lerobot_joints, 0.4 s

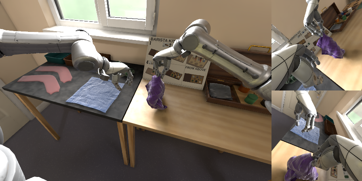R joints 77 32 -51 97 83 -74 1, 647 59 208, 0 -2 -100, 25 97 -2, 0, tips 17 42 135, 26 55 136, 9 52 136, -11 47 60. L joints 80 85 -75 121 -105 42 -144, 556 214 177, 13 -8 -99, -87 48 -15, 34, tips 14 -26 134, 25 -76 135, 7 -76 135, -11 -43 71. Torso joints 643. Base. Head 17 41. Camera 136 27 549, 71 22 -66, 29 -96 0
{"right_j1.pos": 76.9, "right_j2.pos": 32.2, "right_j3.pos": -50.6, "right_j4.pos": 97.1, "right_j5.pos": 83.1, "right_j6.pos": -74.0, "right_j7.pos": 0.9, "right_grip.pos": 0, "right_thumb_x.pos": 17.1, "right_thumb_y.pos": 42.3, "right_thumb_z.pos": 135.4, "right_index_x.pos": 26.4, "right_index_y.pos": 54.9, "right_index_z.pos": 135.9, "right_middle_x.pos": 8.8, "right_middle_y.pos": 52.4, "right_middle_z.pos": 136.5, "right_ring_x.pos": -10.6, "right_ring_y.pos": 46.7, "right_ring_z.pos": 60.4, "left_j1.pos": 79.6, "left_j2.pos": 85.0, "left_j3.pos": -74.9, "left_j4.pos": 120.9, "left_j5.pos": -105.2, "left_j6.pos": 42.5, "left_j7.pos": -144.1, "left_grip.pos": 33, "left_thumb_x.pos": 14.5, "left_thumb_y.pos": -25.8, "left_thumb_z.pos": 134.2, "left_index_x.pos": 25.4, "left_index_y.pos": -76.2, "left_index_z.pos": 135.1, "left_middle_x.pos": 6.9, "left_middle_y.pos": -75.9, "left_middle_z.pos": 135.2, "left_ring_x.pos": -10.7, "left_ring_y.pos": -43.3, "left_ring_z.pos": 70.9, "t1.pos": 642.7, "forward.pos": 0.0, "left.pos": 0.0, "turn_left.pos": 0.0, "pan.pos": 17.1, "tilt.pos": 41.3}

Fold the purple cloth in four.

{"right_j1.pos": 77.4, "right_j2.pos": 35.4, "right_j3.pos": -49.3, "right_j4.pos": 102.9, "right_j5.pos": 79.7, "right_j6.pos": -74.8, "right_j7.pos": 12.4, "right_grip.pos": 0, "right_thumb_x.pos": 20.0, "right_thumb_y.pos": 70.2, "right_thumb_z.pos": 123.5, "right_index_x.pos": 21.8, "right_index_y.pos": 40.9, "right_index_z.pos": 130.0, "right_middle_x.pos": 4.9, "right_middle_y.pos": 40.3, "right_middle_z.pos": 128.3, "right_ring_x.pos": -10.6, "right_ring_y.pos": 46.8, "right_ring_z.pos": 60.4, "left_j1.pos": 79.6, "left_j2.pos": 85.0, "left_j3.pos": -74.9, "left_j4.pos": 120.9, "left_j5.pos": -105.2, "left_j6.pos": 42.5, "left_j7.pos": -144.1, "left_grip.pos": 33, "left_thumb_x.pos": 14.8, "left_thumb_y.pos": -25.6, "left_thumb_z.pos": 134.2, "left_index_x.pos": 25.3, "left_index_y.pos": -75.5, "left_index_z.pos": 135.1, "left_middle_x.pos": 6.9, "left_middle_y.pos": -76.0, "left_middle_z.pos": 135.2, "left_ring_x.pos": -10.7, "left_ring_y.pos": -43.3, "left_ring_z.pos": 71.0, "t1.pos": 642.7, "forward.pos": 0.0, "left.pos": -0.1, "turn_left.pos": 0.0, "pan.pos": 17.1, "tilt.pos": 41.3}
